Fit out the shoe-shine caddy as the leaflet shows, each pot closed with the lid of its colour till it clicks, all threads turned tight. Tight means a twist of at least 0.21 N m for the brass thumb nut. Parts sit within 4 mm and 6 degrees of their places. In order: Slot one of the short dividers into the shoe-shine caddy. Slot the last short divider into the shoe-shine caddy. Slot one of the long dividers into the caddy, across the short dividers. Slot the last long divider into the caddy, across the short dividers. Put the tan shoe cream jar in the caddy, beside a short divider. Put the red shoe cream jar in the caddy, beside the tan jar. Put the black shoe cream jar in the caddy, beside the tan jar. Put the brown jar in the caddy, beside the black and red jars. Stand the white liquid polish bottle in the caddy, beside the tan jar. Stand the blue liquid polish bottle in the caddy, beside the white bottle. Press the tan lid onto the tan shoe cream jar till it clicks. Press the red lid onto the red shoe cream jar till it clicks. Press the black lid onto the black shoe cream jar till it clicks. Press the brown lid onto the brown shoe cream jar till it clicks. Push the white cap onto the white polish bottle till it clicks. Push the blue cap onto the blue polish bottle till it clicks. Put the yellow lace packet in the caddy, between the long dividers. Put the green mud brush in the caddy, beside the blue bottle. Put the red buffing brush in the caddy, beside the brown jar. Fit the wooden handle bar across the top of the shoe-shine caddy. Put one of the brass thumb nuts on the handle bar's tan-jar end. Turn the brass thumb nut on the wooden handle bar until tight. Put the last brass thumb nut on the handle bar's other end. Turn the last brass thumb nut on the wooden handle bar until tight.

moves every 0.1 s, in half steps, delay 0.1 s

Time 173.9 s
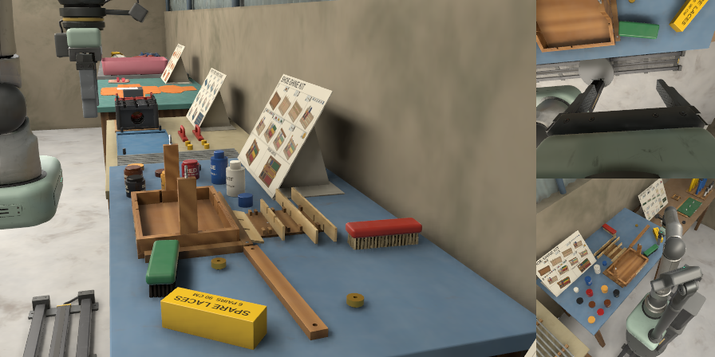C516 R427537478500600500526500403110e366454539

hold
R504486502500498500500
R510466507500494500460
R526480518500484500460
R544516532500474500460
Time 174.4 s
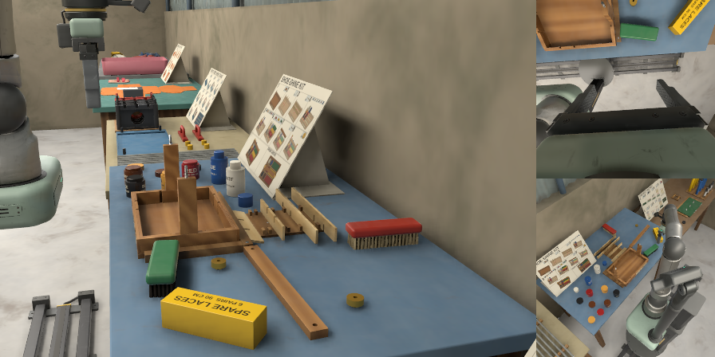C516 R429533479500600500529500404110e365454540

R557544540500466500500
R558552542500464500500
R560550540500466500500
R558552542500466500460
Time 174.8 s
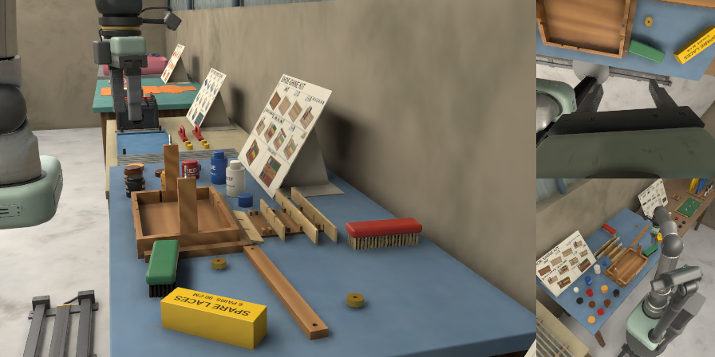C516 R441542487500600500552500415071e370455537

R558552542499466498460
R557550540500466497479
R558550542502464499500
R560552540500464500500
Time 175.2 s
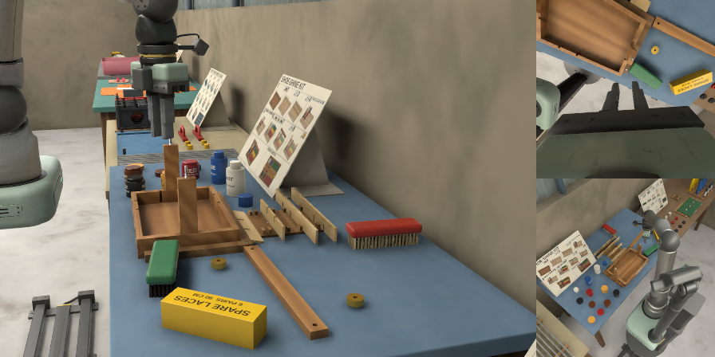C516 R454554497500600500573500432022e378458533

R560552540500466500500
R558552542500466500500
R558552542499466498500
R558552542499464498500
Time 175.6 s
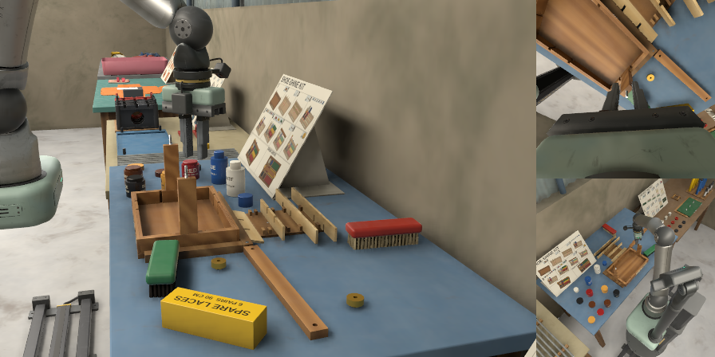C516 R467565506499600500589501454022e390463529

R558550542502464499500
R557552540502466499500
R557552540499466498500e554540485
R558550542499466498500
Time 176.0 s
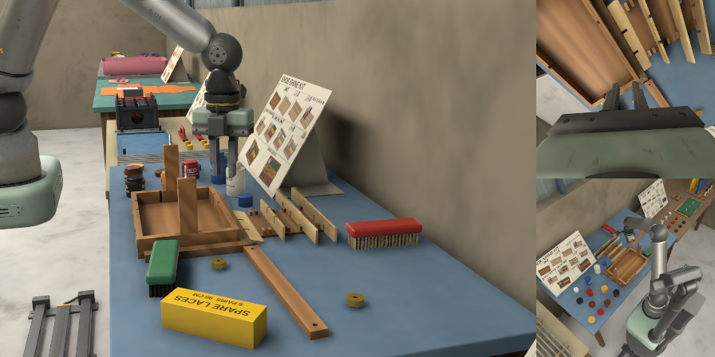C516 R480577515500600500598500480022e402471526

R560550540500466500500
R558552542500466500500
R555550541500466500500
R553546538500468497500
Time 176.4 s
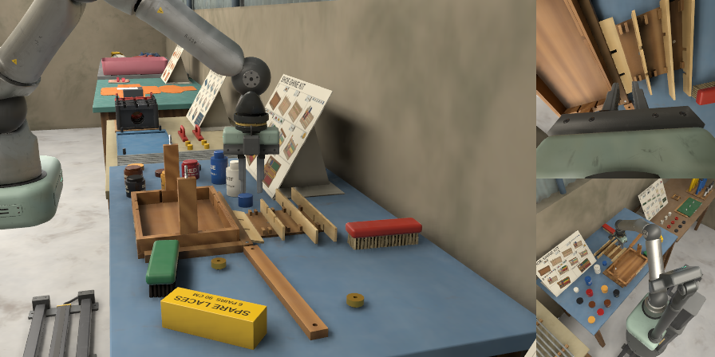C516 R493588524499600500600501506022e415481524

R543538531500474497500
R529526519500482500500
R517514510500490500500
R509508506
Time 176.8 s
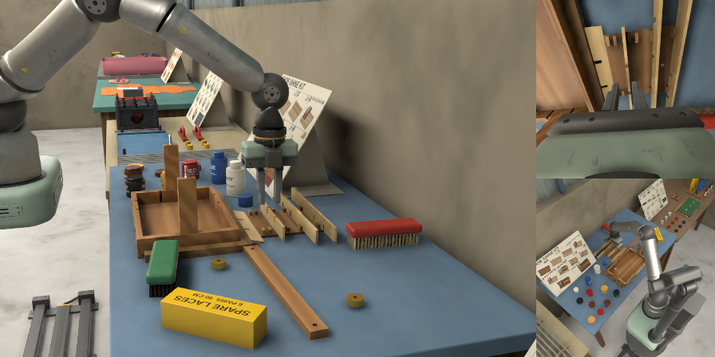C516 R501596530499600500597501524022e424490525

R504502505499498498500
R501500502
hold
hold
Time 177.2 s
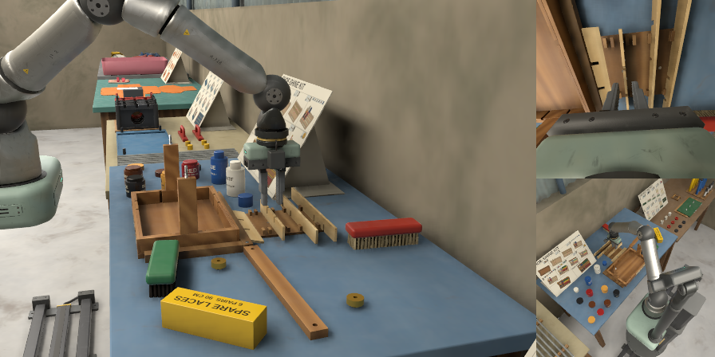C516 R502596531500600500597500525022e425491525

hold
R500504500
R500518500
R500534500
R500534500
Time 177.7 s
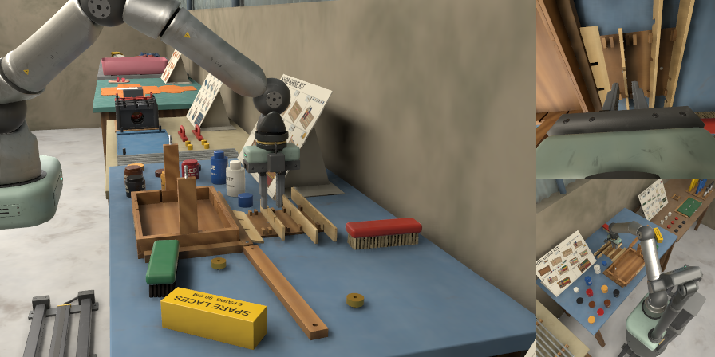C516 R502599531500600500597500525022e425492525

R499526498
R499516498
R500510500
hold
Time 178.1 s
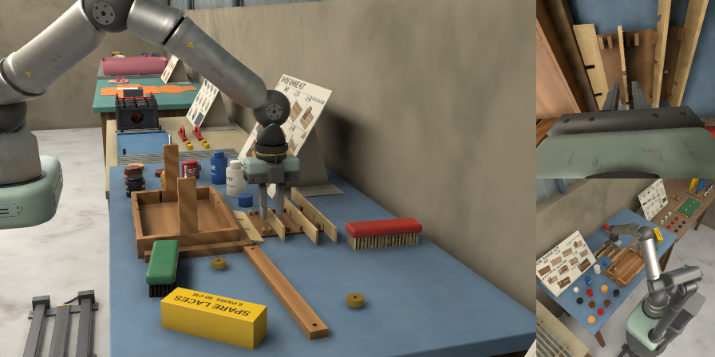C516 R502604531500600500597500525022e427495525

hold
R500500500503500500500
hold
R500500497500500500500
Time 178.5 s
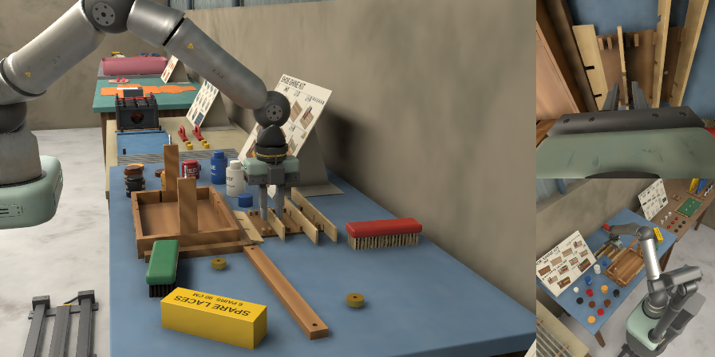C516 R502604531500600501597500525022e427495524

R500500500500500500478
R500500500500500500500
R500500500
hold
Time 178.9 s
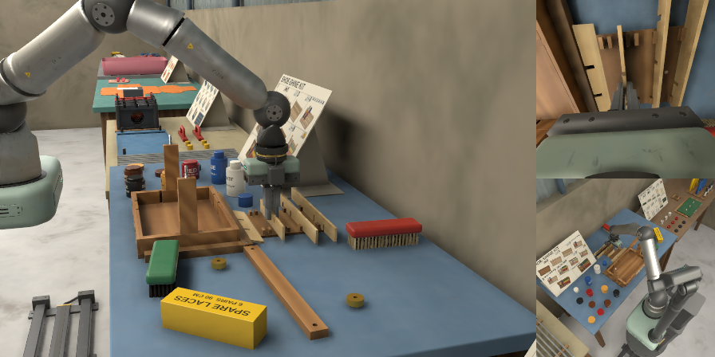C516 R502604531500600501597500525004e427495524

R500496500
R498472501
R496448501500504500500
R481444501500516503500
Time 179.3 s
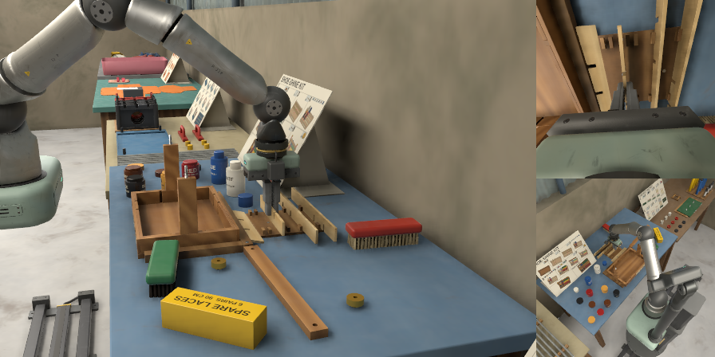C516 R502600531500600501597500525004e426494524

R468454504498528504500
R459472505498534504500
R458488507501536504500
R459496505501538504500
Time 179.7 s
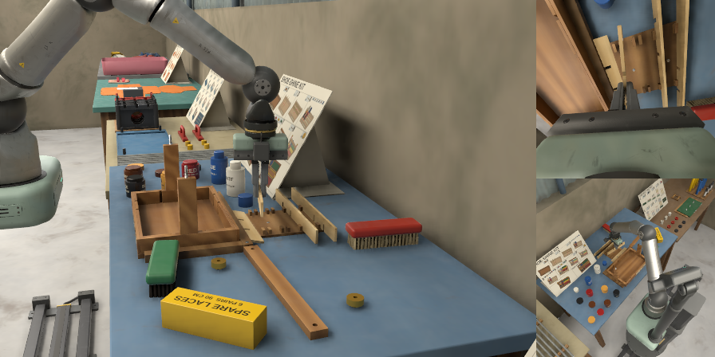C516 R495592532498600500600502503004e420485527

R459496505501538504500
R458496507501536504500
R458496504501536504500
R459494505502536506500
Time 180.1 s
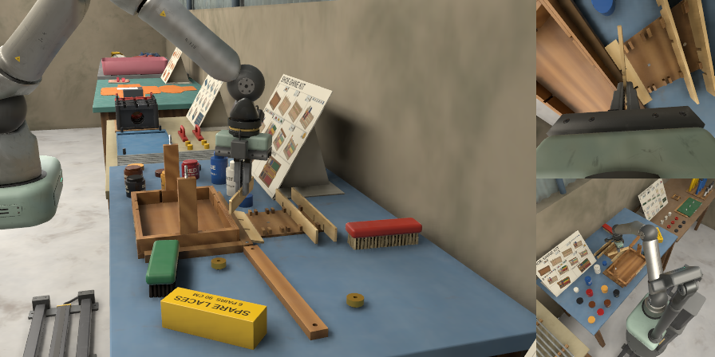C516 R485591533495600501597505475004e416480530

R458494507502536506500
R458496507502536503500
R459496508502536503500
R459496505502536503500
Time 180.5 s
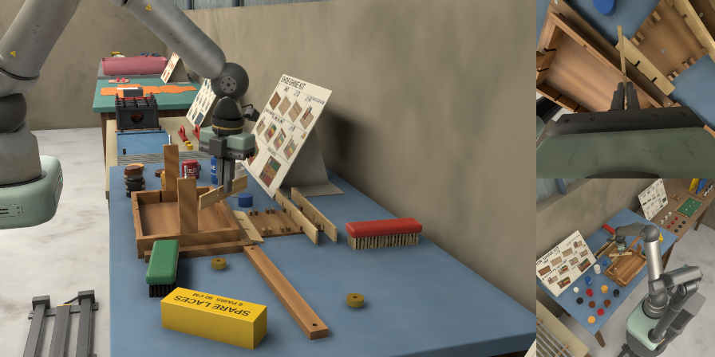C516 R476590534493600505585508449004e411475532

R459496505502534503500
R458496507504534505500
R460496507504536505500
R460496507502536503500
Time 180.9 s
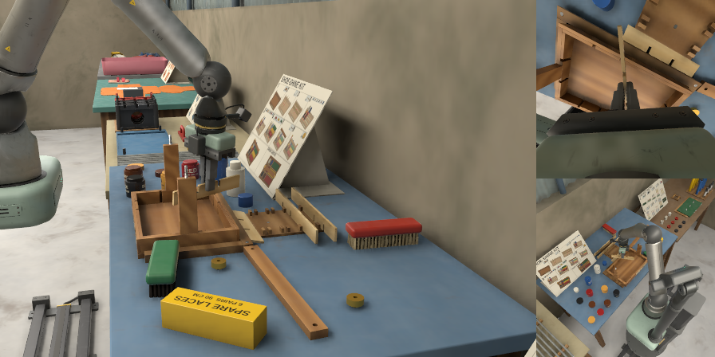C516 R467589535492599509568512428004e405470534

R459496508504536502500
R460494507504536502500
R461496504504536502500
R462498506504534502500
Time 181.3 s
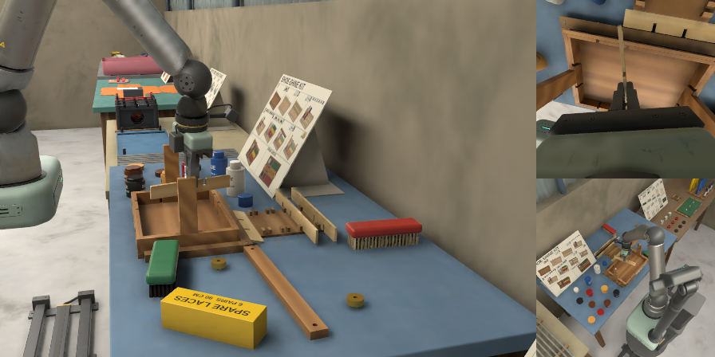C516 R458588537494599513545515412004e399466535

R465500506504532502500
R475512503502522503500
R487524502501510502500
R496522501
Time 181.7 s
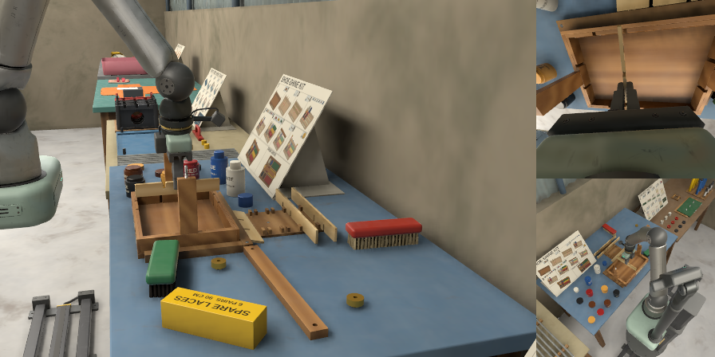C516 R451590538495598517526517405004e395464536

R498512501
R500506500
hold
hold
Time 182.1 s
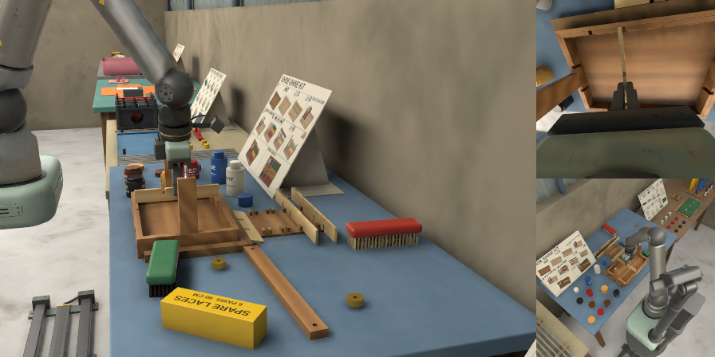C516 R451592538496598517526517405004e397465536

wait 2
R500506500
R502514499
R502514499
R501508502502502499500
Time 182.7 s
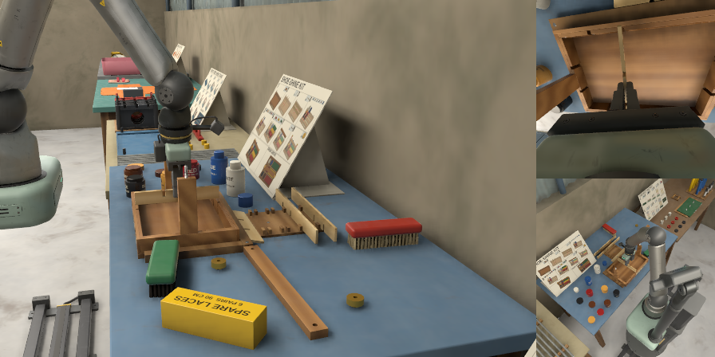C516 R451594538496598517526517405004e398465535

R501506502
R500508500500500500500
R500508500
R500506500
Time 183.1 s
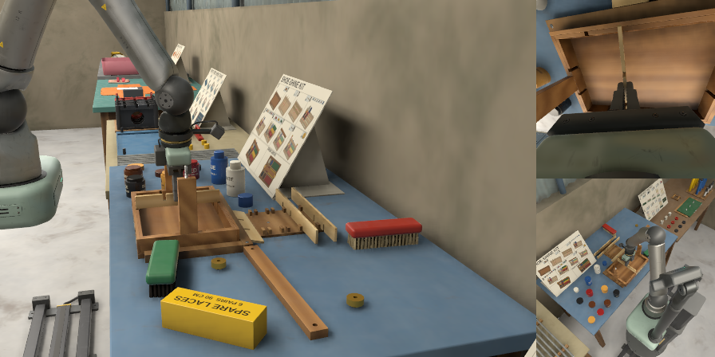C516 R451596538496598517525518405004e399466534

R502504496
R504506495499500498500
R503506498494500495500
R500506500486500495500
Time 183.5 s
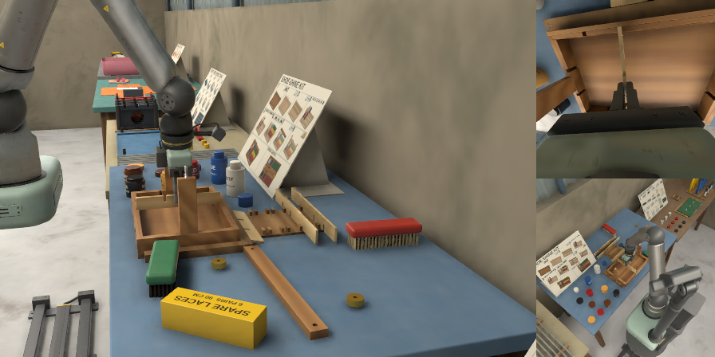C516 R452597538496598517526518405004e400467534

R498504501482500496500
R498504501482500496500
R498504501488500497500
R500502503490500497500
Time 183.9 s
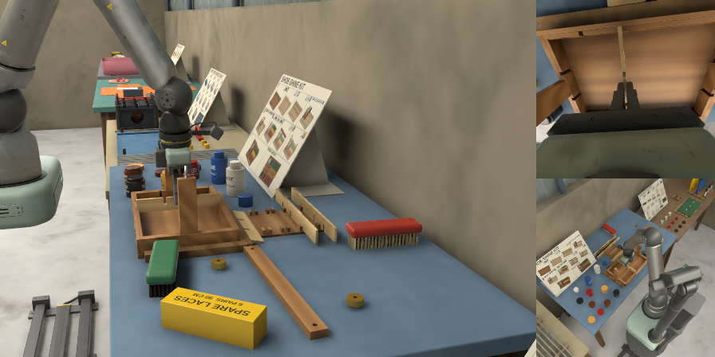C516 R452598538499600506526506404004e400466540

hold
R498500501497500500500
hold
hold
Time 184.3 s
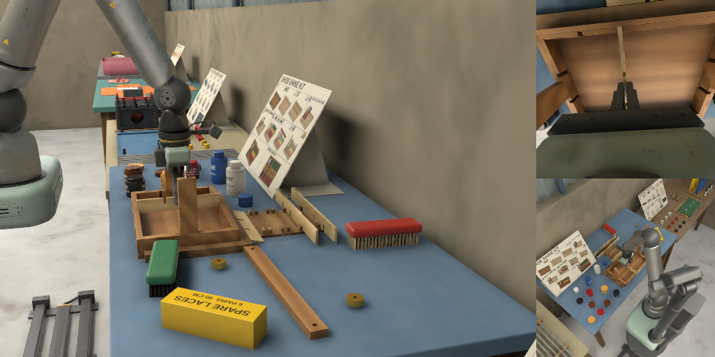C516 R451598538501600501526501403004e400465543

hold
R500512500
R500524500
R503524500
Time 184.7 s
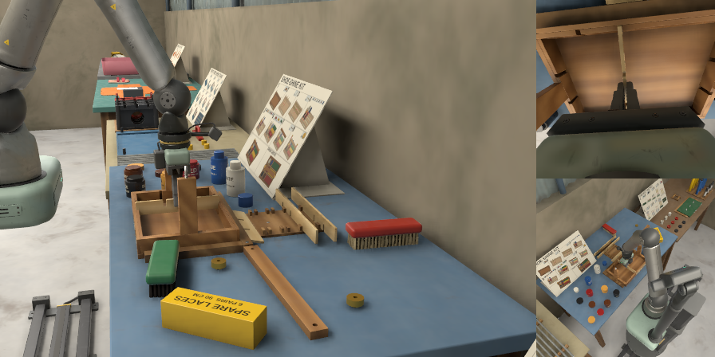C516 R451600538500600501526501403004e401466543

R500518500
R500512500
R500506500
R501504502
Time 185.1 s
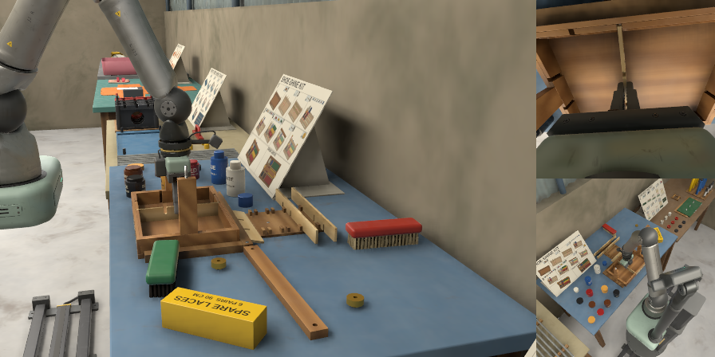C516 R451603538500600501526501403004e404468543

hold
hold
R500504500500500500512
hold
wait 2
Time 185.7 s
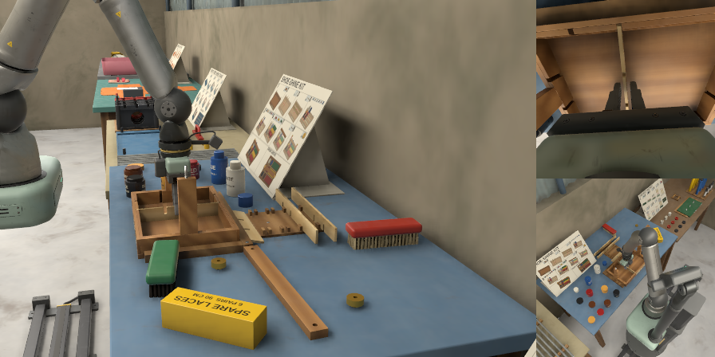C516 R451604538500600501526500403016e404468543

R501486502
R501460502
R503432500500496500500
R507412502500490500500
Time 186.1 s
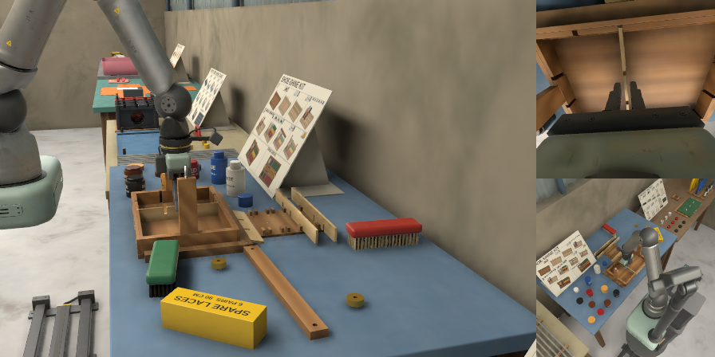C516 R452600538501600501526500403016e401466543

R513420508500482500484
R518452511500472500500
R524482512500466500500
R524502512500464500500
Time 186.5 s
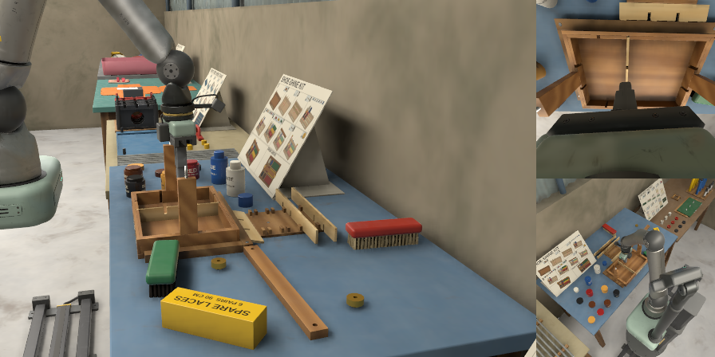C516 R454584540501600501539500408000e391461545

R524510512500464500500
R526512511498466501500
R524512512500466500500
R523512515500464500500
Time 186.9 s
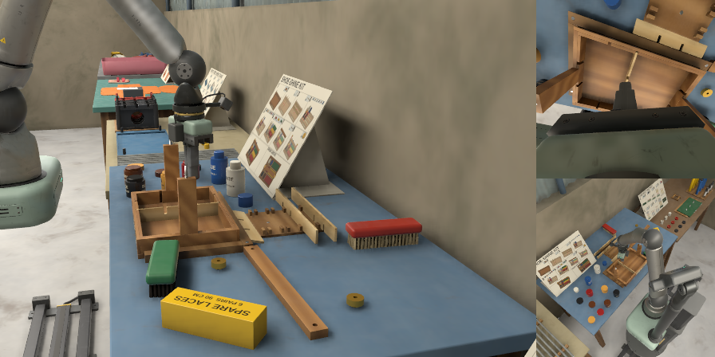C516 R460585542500600500563500422000e395463544

R522512513500464500500
R525512514500466500500
R524512512500466500500
R525512514500464500500
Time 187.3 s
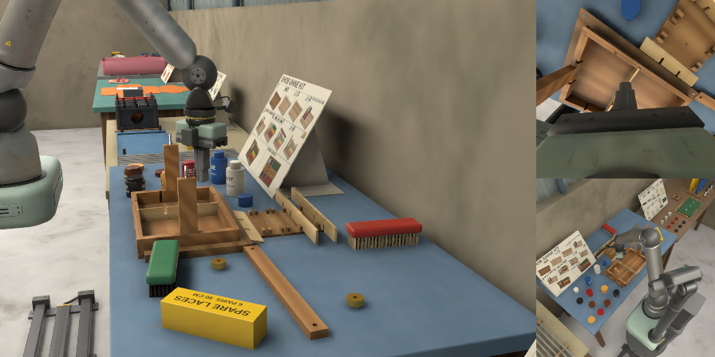C516 R465588546500600500581500442000e401466542

R522512513500464500500
R524510512499466498500
R524512512499466498500
R525512514502466499500
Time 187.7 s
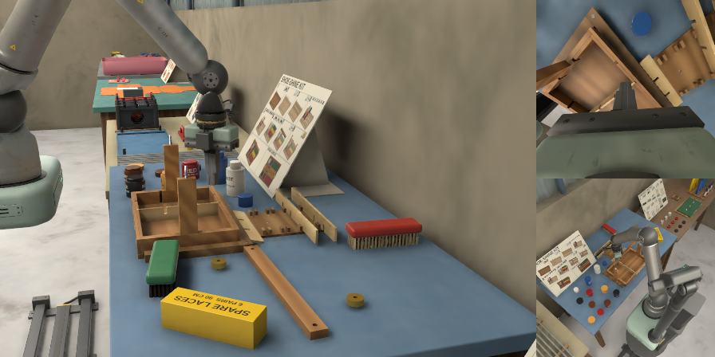C516 R470591548500600500594500466000e406469541

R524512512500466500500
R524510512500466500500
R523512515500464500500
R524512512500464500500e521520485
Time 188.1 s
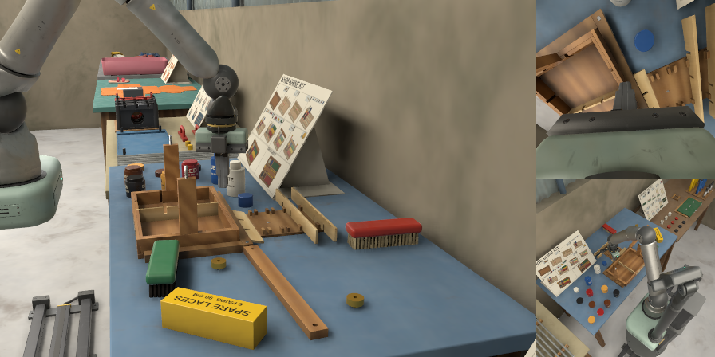C516 R476593551500600500600500493000e411473539

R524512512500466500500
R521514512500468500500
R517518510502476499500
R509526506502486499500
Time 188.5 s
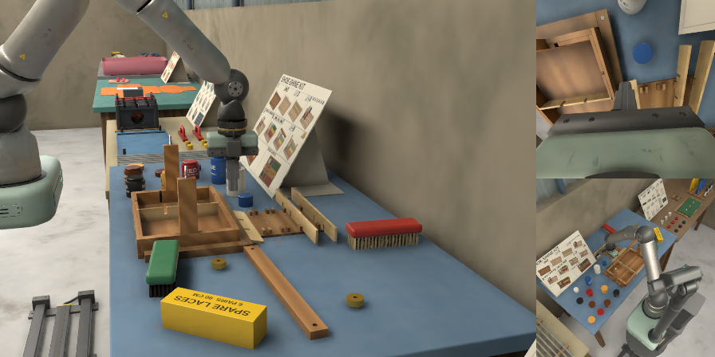C516 R481596554499600500598501519000e415477537

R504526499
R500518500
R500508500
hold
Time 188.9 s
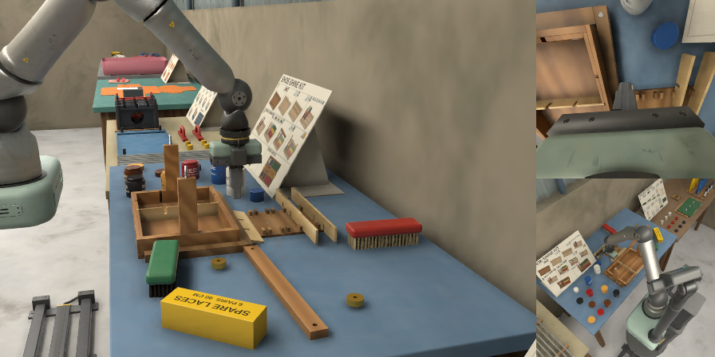C516 R482601555500600501597500525000e418480536

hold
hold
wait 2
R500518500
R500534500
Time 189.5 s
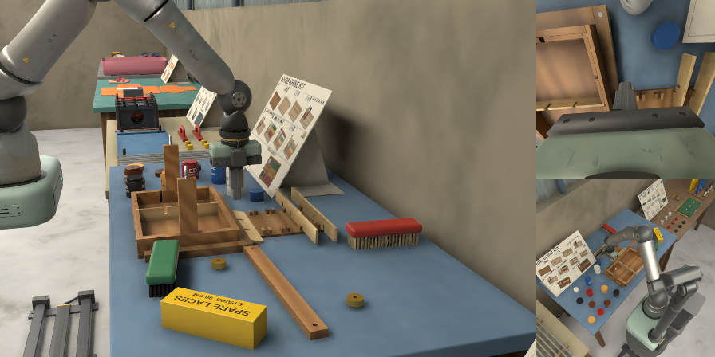C516 R482602555500600501597500525000e419481536

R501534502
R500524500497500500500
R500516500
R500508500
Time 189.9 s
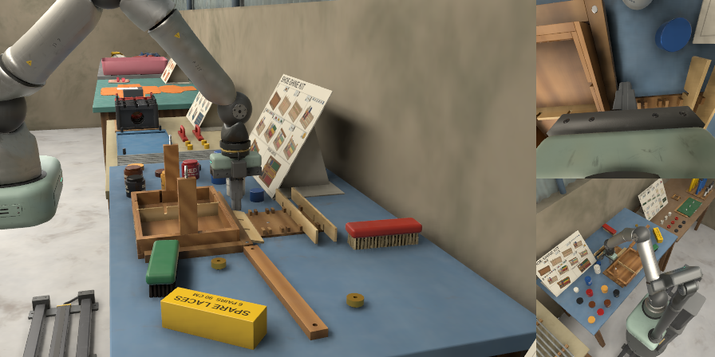C516 R482608555500600500597500525000e422484537

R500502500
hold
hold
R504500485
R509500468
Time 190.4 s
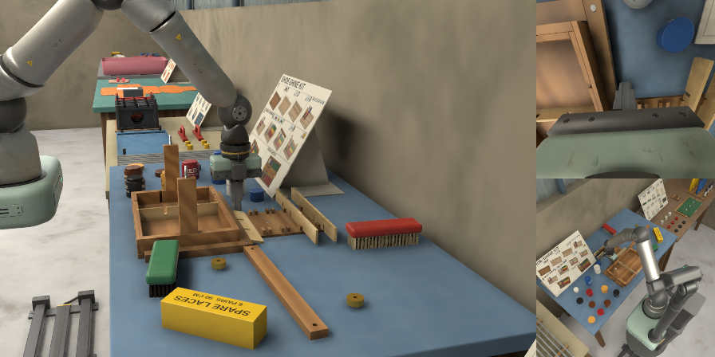C516 R482609555500600499597500525000e423484537

R510500460
R509502458500500500500
R511502457
R514502445
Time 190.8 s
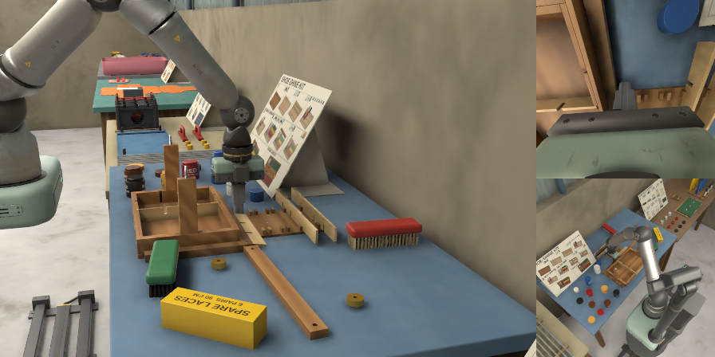C516 R484609550500600501597500526000e423486533

R513502443
R510500450
R507500460
R505500474
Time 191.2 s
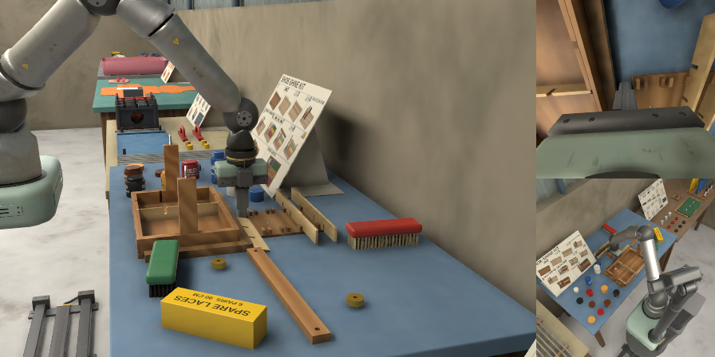C516 R486609542499600501597500526000e422487529

R501496494
R500492500
R498492501
hold
